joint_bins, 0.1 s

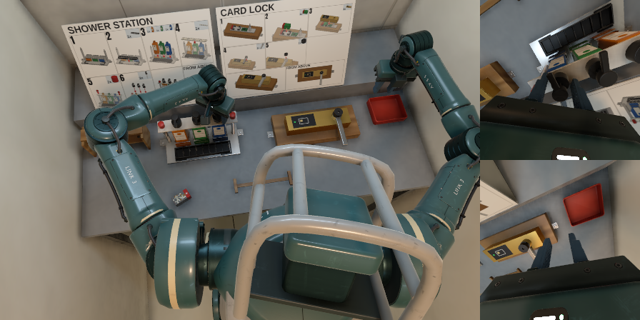R joints 84 44 -83 61 -95 90 17, 581 -357 190, 1 0 -100, 0 -100 0, 34. L joints 96 35 -110 89 -85 73 -156, 507 172 145, 1 -1 -100, 48 88 0, 44. Torso joints 444. Base. Camera 8 100 1089, 35 0 -94, 0 -100 0

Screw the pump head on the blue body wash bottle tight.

128 128 128 128 128 128 128 79 130 129 129 129 130 131 128 103 128 128 128 128
